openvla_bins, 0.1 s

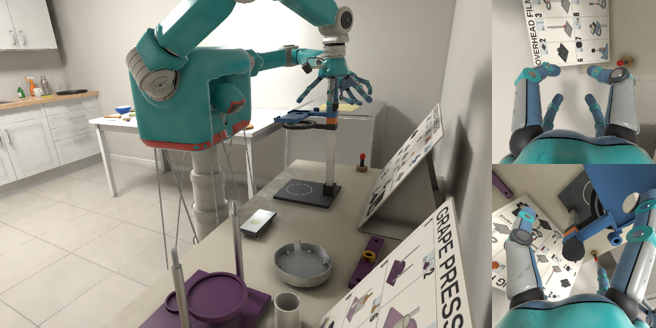R 246 -169 862, 7 94 34, 37 -34 86, 126, tips 0 -73 123, 96 0 109, 0 72 124, -96 0 109. L 413 -242 1097, 44 77 -46, -86 50 2, 56, tips 0 34 123, 35 0 123, 0 -35 123, -35 0 123. Base. Camera 441, -6 -94 -34

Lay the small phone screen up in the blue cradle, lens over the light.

127 123 124 126 126 126 255 128 128 128 128 128 128 128 128 128 128 128 128 128 128 128 128 128 128 113 128 128 128 128 128 128 128 128 128 128 128 128 128 128 128
